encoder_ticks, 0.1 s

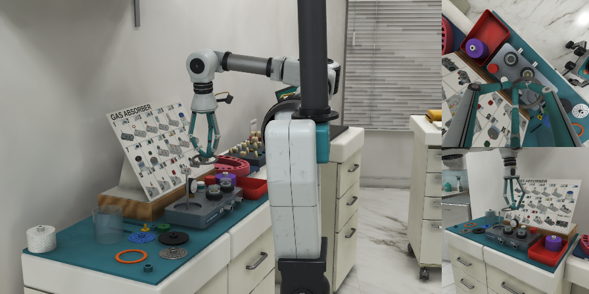R joints 56 103 -48 91 -89 96 83, 348 -641 198, -2 -11 -99, 4 99 -11, 3, tips 0 -14 199, 4 3 200, -4 2 199. Torso joints 324. Base. Camera -52 1100 665, 19 -95 -24, -98 -20 -1
2689,3223,1507,3085,1039,3142,2993,3,0,-14,199,4,3,200,-4,2,199,324,0,0,2048

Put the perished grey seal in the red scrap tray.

2696,3264,1428,3009,1067,3070,2802,3,0,-6,196,-8,-5,194,7,-4,195,324,0,0,2048
